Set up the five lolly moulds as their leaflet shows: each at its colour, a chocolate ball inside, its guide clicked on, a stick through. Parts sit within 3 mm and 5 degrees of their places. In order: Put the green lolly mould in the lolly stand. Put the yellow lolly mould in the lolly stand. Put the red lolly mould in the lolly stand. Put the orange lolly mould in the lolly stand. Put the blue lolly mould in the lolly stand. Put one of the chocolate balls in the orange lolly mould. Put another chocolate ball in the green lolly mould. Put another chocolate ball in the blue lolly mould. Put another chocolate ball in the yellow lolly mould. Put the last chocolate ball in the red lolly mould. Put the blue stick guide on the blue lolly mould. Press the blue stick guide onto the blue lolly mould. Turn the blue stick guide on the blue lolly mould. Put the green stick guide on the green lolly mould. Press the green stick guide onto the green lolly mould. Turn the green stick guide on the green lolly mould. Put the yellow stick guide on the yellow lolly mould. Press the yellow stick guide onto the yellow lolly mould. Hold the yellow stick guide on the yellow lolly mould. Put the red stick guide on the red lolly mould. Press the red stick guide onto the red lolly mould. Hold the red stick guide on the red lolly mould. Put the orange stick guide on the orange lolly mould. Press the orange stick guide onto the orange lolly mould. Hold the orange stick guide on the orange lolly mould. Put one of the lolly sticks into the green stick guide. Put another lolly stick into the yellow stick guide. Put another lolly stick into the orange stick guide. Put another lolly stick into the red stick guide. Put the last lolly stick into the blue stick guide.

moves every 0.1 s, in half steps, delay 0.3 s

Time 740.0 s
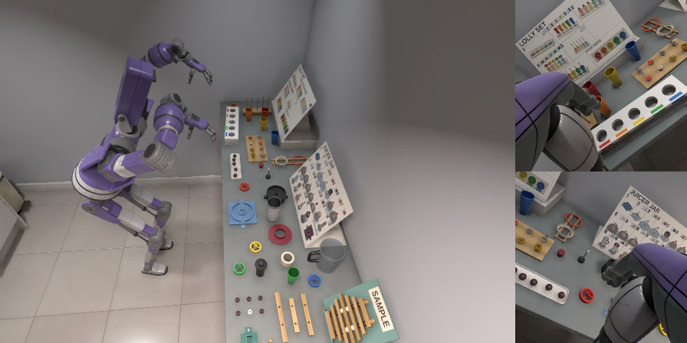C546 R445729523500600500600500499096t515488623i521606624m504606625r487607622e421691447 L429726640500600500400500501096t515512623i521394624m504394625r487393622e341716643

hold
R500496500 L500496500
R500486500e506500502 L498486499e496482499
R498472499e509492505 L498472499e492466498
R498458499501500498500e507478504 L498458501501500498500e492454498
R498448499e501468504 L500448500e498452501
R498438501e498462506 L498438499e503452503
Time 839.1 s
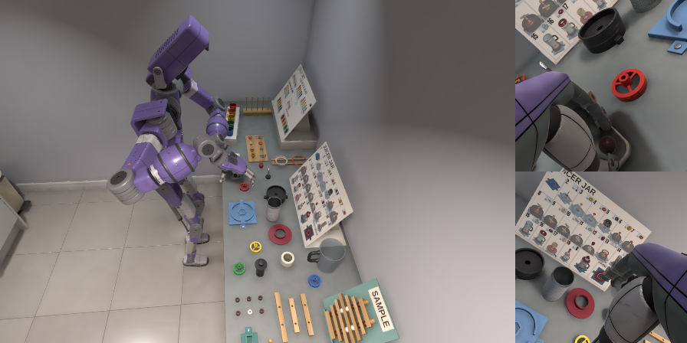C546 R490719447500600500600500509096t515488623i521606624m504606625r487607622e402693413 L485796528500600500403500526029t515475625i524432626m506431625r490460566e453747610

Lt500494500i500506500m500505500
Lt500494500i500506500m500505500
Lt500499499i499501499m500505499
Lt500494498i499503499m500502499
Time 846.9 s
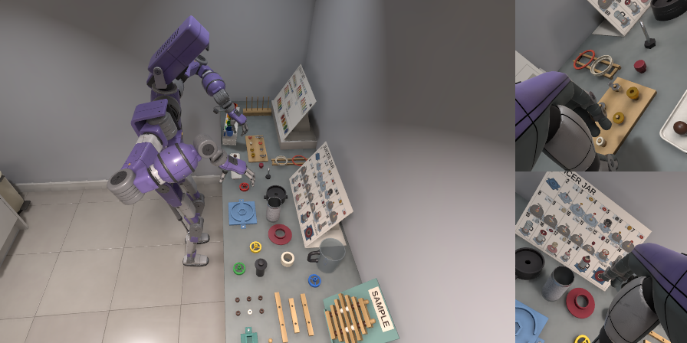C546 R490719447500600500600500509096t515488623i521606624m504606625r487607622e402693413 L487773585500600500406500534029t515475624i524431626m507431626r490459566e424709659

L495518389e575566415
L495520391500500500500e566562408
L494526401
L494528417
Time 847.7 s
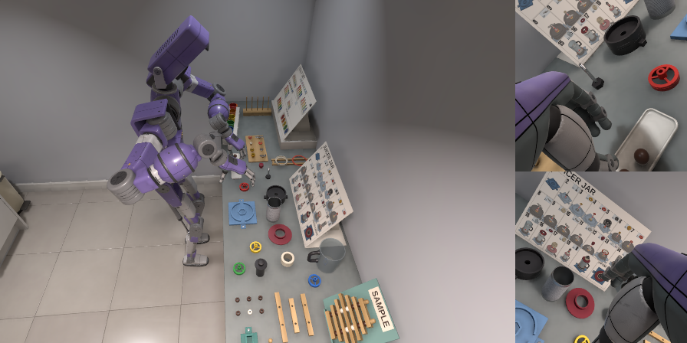C546 R490719447500600500600500509096t515488623i521606624m504606625r487607622e402693413 L485781543500600500406500533029t515475624i524431626m507431626r490459566e451737629

hold
L500500500
hold
L496502504
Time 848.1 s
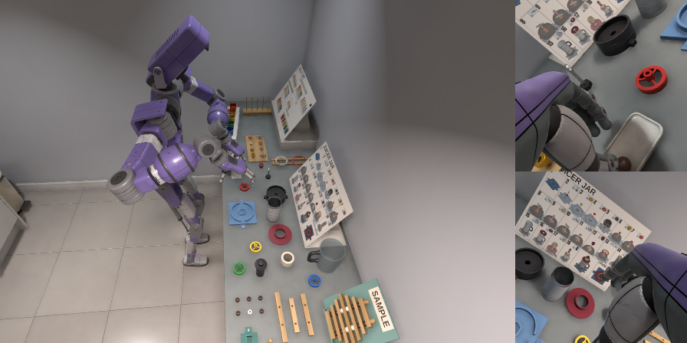C546 R490719447500600500600500509096t515488623i521606624m504606625r487607622e402693413 L485786539500600500406500533029t515475624i524431626m507431626r490459566e452741623

L487506511
L483512512
L487520507
L496528502e496502502
L500536500
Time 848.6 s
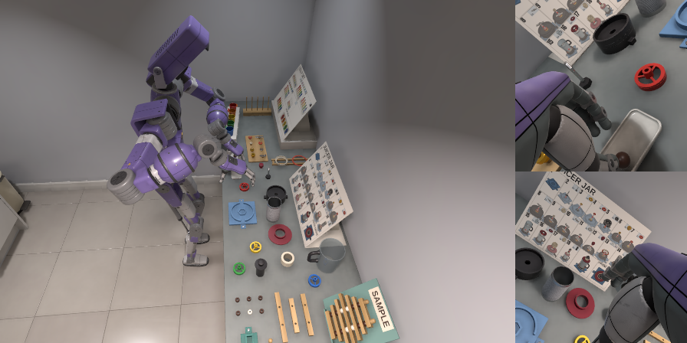C546 R490719447500600500600500509096t515488623i521606624m504606625r487607622e402693413 L483787540500600500406500534029t515475624i524431626m507431626r490459566e451741624

L502536500
L500528500
L500518500
hold
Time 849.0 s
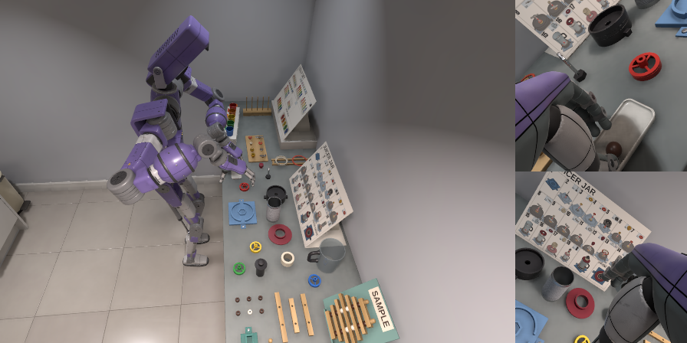C546 R490719447500600500600500509096t515488623i521606624m504606625r487607622e402693413 L482793541500600500406500534029t515475624i524431626m507431626r490459566e449742625

hold
hold
Lt500496500i499507499m500506499
hold
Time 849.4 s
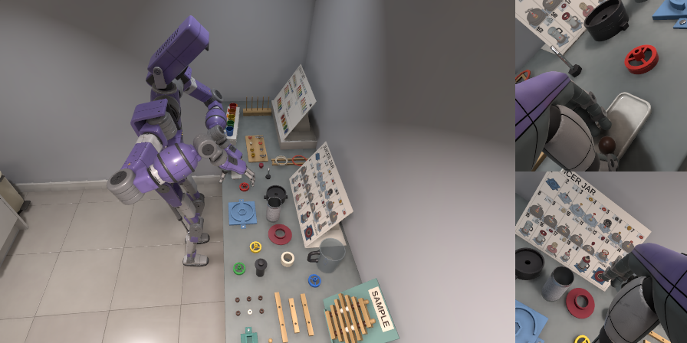C546 R490719447500600500600500509096t515488623i521606624m504606625r487607622e402693413 L482796541500600500406500534029t515475624i524431626m507431626r490459566e448743624

Lt500496500i500506500m500505500
Lt500496500i500504500m500504500
Lt500496500i500504500m500504500
Lt500496500i500505500m500505500
Lt500501500i500501500m500505500
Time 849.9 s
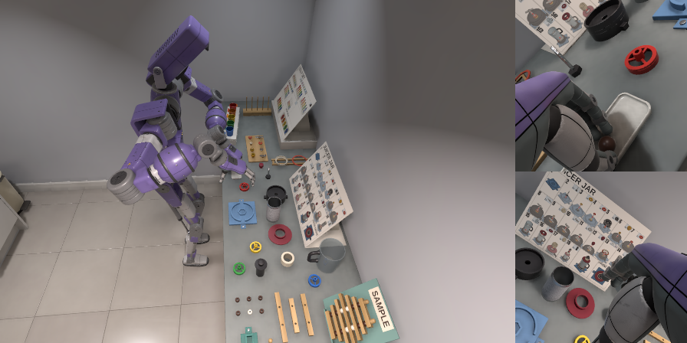C546 R490719447500600500600500509096t515488623i521606624m504606625r487607622e402693413 L482796541500600500406500534018t515471624i524438625m507437625r490459566e448743625

Lt500497499i500501499m500501499
Lt501493498i499502499m500501499r500500498
Lt501494498m500499499r500500497
L500498500t500495499m500501499r500500497
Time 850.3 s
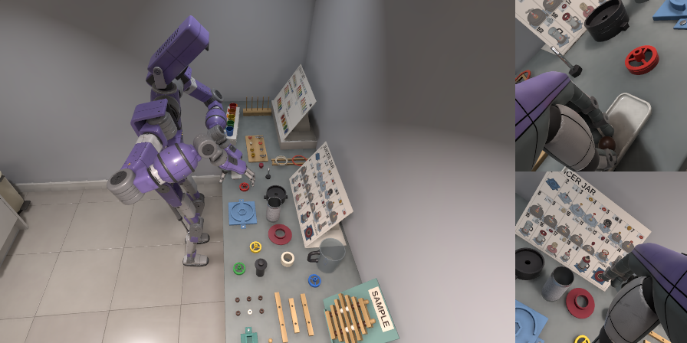C546 R490719447500600500600500509096t515488623i521606624m504606625r487607622e402693413 L482796541500600500406500534014t515471625i524441626m507441626r490459566e448743625

L500490500r500500497
L500482500
L500474500
L500476500
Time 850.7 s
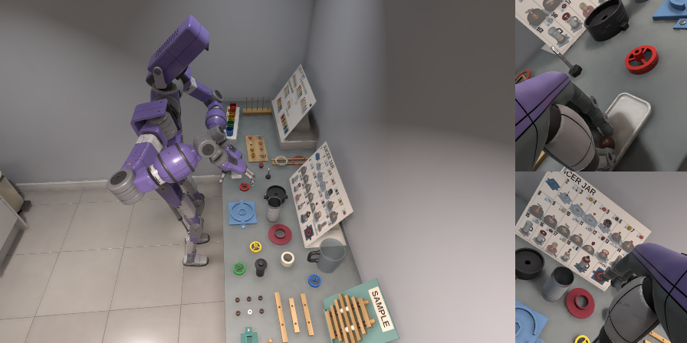C546 R490719447500600500600500509096t515488623i521606624m504606625r487607622e402693413 L482795541500600500406500534013t515469624i524440626m507440625r490459562e448743625

hold
hold
L500500500t501496499i500503499m499502500r500499499
hold
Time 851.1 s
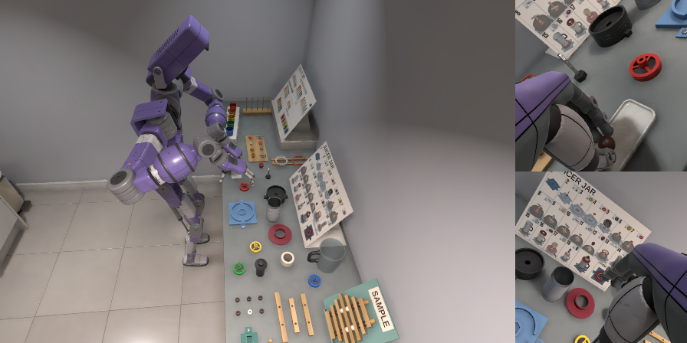C546 R490719447500600500600500509096t515488623i521606624m504606625r487607622e402693413 L482791541500600500406500533013t515469624i524441626m507440625r490459561e449742625

L502488504
L503466514t501495499i499504499m500502499
L507450535
L510446563r500500499e494450560
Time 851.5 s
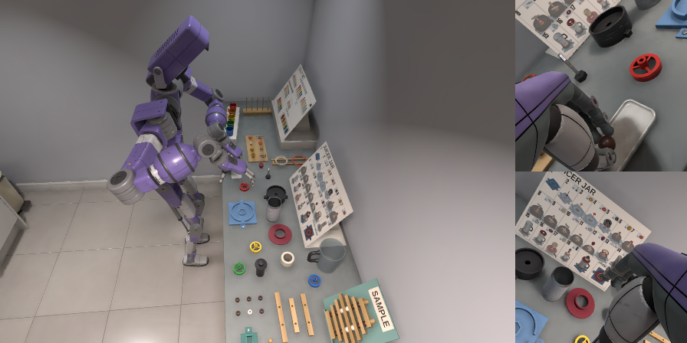C546 R490719447500600500600500509096t515488623i521606624m504606625r487607622e402693413 L482791541500600500406500534013t515469624i524441625m506441625r490458560e449742625

L513456588
L516464604t501494499
L513476606
L513480608
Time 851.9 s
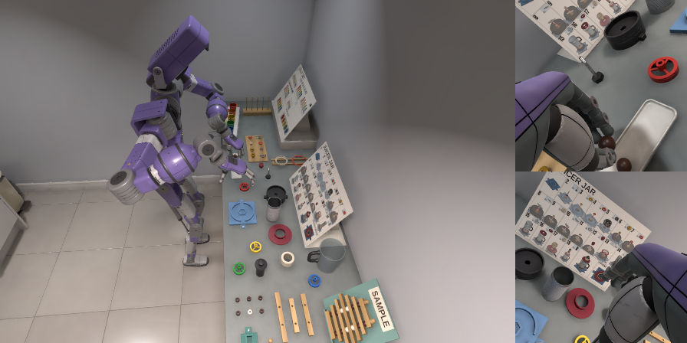C546 R490719447500600500600500509096t515488623i521606624m504606625r487607622e402693413 L484781550500600500406501534012t515469624i524441626m506441625r490458559e449736631

L511484610
L505484609
L495482608
L483476609
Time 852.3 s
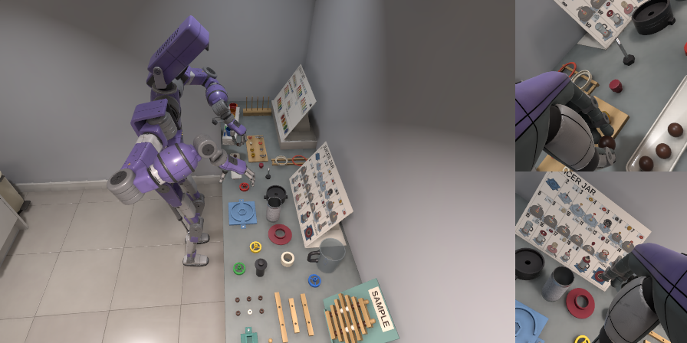C546 R490719447500600500600500509096t515488623i521606624m504606625r487607622e402693413 L487776572500600500406500534012t515468624i524441626m506441625r490458559e438723649

L469474605
L458476600
L455482590
L455490584
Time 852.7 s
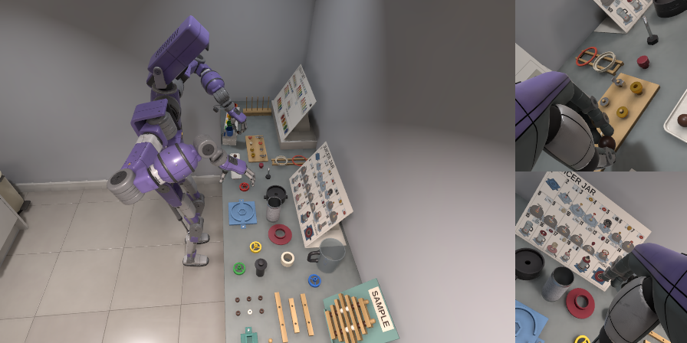C546 R490719447500600500600500509096t515488623i521606624m504606625r487607622e402693413 L485772594500600500406500534012t515468624i524441626m506441625r490458559e421707660

L461504568
L471518551
L481528532
L490530517
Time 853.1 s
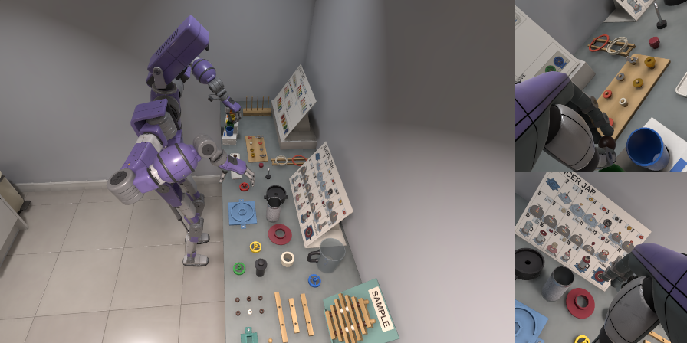C546 R490719447500600500600500509096t515488623i521606624m504606625r487607622e402693413 L476769612501600500406501534012t515468624i524441626m506441625r490458559e402691664

L495524506
hold
hold
hold
